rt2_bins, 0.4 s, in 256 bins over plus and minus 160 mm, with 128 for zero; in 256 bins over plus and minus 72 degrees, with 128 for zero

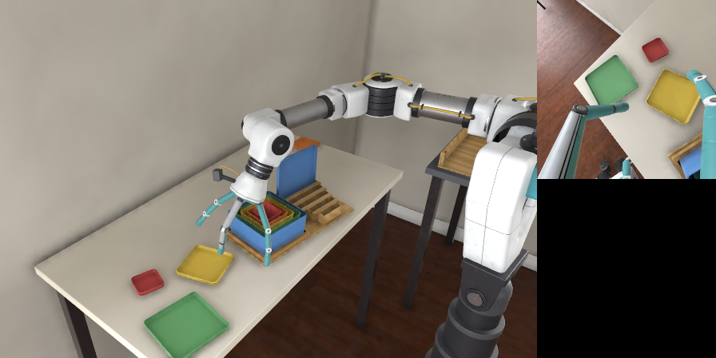R 486 368 141, 9 48 -87, 38 -82 -42, 142, tips 0 -2 198, 100 58 191, -100 58 191. Base. Camera -164 867 844, 60 -60 -53, -71 -71 1

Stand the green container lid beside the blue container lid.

0 121 186 114 145 145 114 48 128 128 128 128 128 128 128 128 128 128 128 128
